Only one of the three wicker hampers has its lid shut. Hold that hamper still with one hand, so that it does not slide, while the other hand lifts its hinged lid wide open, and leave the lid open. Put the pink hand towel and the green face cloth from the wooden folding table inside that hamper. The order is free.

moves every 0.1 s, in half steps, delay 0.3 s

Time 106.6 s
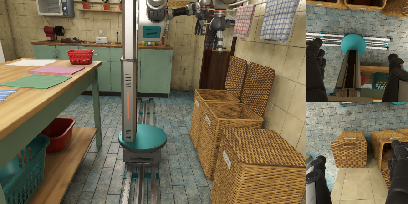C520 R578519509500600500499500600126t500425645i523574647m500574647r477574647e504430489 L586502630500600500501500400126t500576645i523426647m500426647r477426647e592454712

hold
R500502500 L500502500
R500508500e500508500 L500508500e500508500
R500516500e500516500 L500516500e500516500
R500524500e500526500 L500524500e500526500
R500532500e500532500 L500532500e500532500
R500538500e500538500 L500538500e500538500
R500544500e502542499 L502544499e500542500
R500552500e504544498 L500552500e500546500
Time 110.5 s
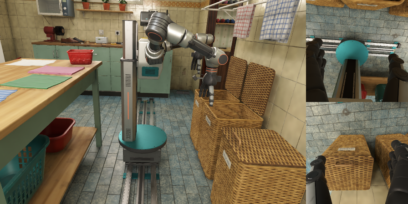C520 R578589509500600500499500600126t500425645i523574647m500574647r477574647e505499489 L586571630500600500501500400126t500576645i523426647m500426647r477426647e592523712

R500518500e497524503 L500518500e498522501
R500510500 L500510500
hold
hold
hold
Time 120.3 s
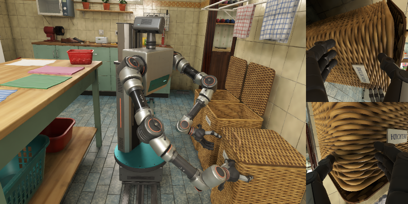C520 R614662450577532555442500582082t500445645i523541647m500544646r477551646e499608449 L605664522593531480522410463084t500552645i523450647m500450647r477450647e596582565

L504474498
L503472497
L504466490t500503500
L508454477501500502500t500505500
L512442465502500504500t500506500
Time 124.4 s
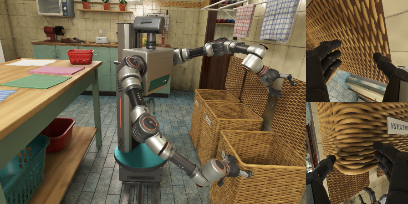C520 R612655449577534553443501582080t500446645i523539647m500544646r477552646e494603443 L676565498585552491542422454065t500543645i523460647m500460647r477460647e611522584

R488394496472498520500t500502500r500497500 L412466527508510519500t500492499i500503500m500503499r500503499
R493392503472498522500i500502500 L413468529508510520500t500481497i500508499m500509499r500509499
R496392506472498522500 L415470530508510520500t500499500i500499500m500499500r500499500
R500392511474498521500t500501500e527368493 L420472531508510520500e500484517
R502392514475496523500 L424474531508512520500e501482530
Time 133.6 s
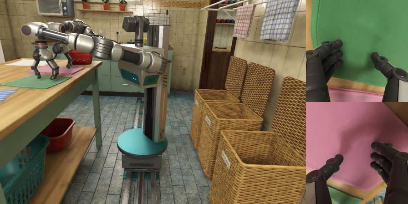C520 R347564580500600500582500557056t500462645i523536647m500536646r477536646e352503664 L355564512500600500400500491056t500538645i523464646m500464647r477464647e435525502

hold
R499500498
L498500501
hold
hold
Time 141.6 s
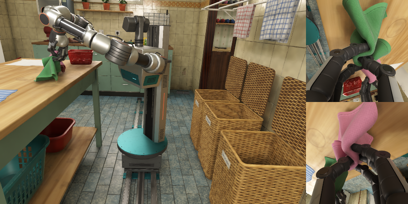C520 R351539562491598481561520577006t500487644i523499644m500510646r477496645e357495656 L372541518470590531405471492001t500508643i523513640m500489647r477509640e460526478

hold
hold
hold
hold
hold
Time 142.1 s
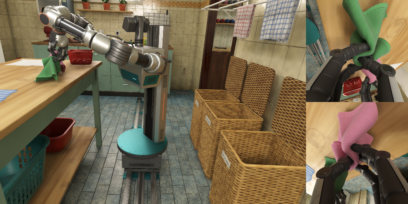C520 R351539563491598481561520577006t500487644i523499644m500510646r477496645e357495656 L372541518470590531405471492001t500508643i523513640m500489647r477509640e460526478

hold
B500500502
B501501506
B501502511
B501503517
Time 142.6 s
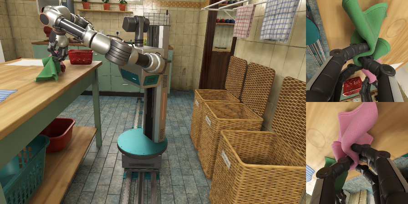C520 R351539562491598481561520577006t500487644i523499644m500510646r477496645e357495656 L372541518470590531405471492001t500508643i523513640m500489647r477509640e460526478

B502503522
B504503527
B504505531
B504506536
B506506541
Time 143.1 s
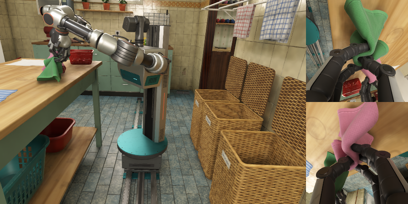C520 R355539553492598481556520580006t500487644i523499644m500510646r477496645e356495648 L378541510468590529405471486001t500508643i523513640m500489647r477509640e467526476

B507507545
B508509549
B509510554
B511510558
B513510562
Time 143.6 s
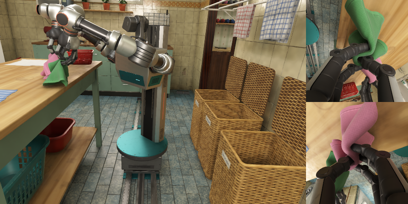C520 R365540530495598480543520588006t500487644i523499644m500510646r477496645e352495625 L395541491464590524408471472001t500508643i523513640m500489647r477509640e487526471

B514511565
Lt500476485 B516511568
B519511571
B521511574
B522511577
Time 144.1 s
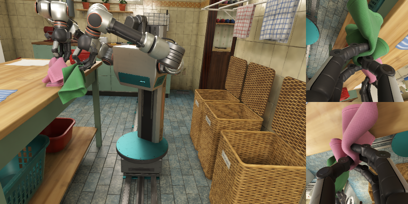C520 R385540499500598480524520595005t500487644i523499644m500510646r477496645e353495587 L422541467460590516416471454001t500507643i523513640m500489648r477509640e519526466

B524510579
B527509581
Rt500527484 B528508582
B530506584
L500500500 B531504585
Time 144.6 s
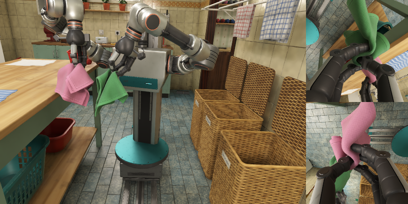C520 R423539459506598480493520598005t500488644i523499644m500510646r477496644e363495537 L468541440457590503435471430001t500507643i523513640m500488648r477510640e556526469

Lm500524490r500503499 B532502586
B532500586
B532499586
B532497586
B531494586
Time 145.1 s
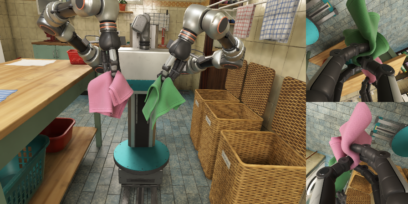C520 R467540429512598483463520591005t500488644i523499644m500511647r477495644e387495485 L516541425458590489460471413001t500506643i523513640m500488648r477510640e591526481

B530492585
B529490584
B527489583
B525488581
B523487579
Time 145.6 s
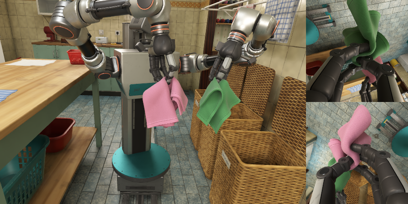C520 R510540414516598488438520576005t500488644i523499644m500511647r477495644e421495440 L558541424463590477487471405001t500506643i523513640m500488648r477511640e616526502

B521486576
B519486574
B517486571
B515486568
B513487565
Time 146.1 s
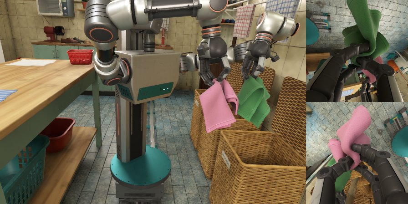C520 R556540414519598493417520551005t500488643i523499644m500511647r477495644e459495411 L598541439473590466519471406000t500506642i523513640m500487648r477511640e627526529

B511488562
B509489558
B507489553
B506490549
B506492545
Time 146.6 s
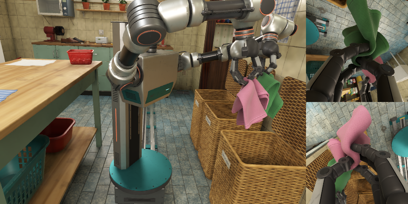C520 R583540423520598498407520531005t500488643i523499644m500511647r477495644e493495398 L618541458481590461540471413000t500505642i523513640m500487649r477511640e625526555

B504493541
B503493536
B503494532
B502495527
B501497521
